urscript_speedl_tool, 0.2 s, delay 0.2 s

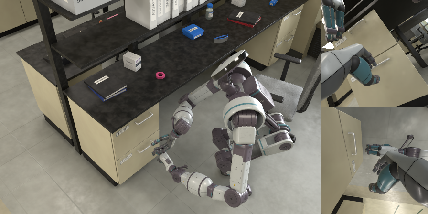R -45 1745 1439, -93 28 -24, 27 96 6, 45, tips 21 26 153, 30 91 155, 6 91 154. L -34 1957 1517, -57 58 58, 41 81 -41, 36, tips 21 -30 153, 30 -87 154, 6 -87 154. Camera 2319, 0 69 72, 100 1 0

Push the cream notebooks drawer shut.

speedl(in_tool([-0.001, 0.000, 0.000, 0.00, 0.00, 0.00]), a=5) # right
rq_move(159) # right
set_thumb([0.000, 0.000, 0.000]) # right
set_index([0.000, 0.000, 0.000]) # right
set_middle([0.000, 0.000, 0.000]) # right
speedl(in_tool([0.000, 0.000, 0.000, 0.00, 0.00, 0.00]), a=5) # left
rq_move(177) # left
set_thumb([0.000, 0.000, 0.000]) # left
set_index([0.000, 0.000, 0.000]) # left
set_middle([0.000, 0.000, 0.000]) # left
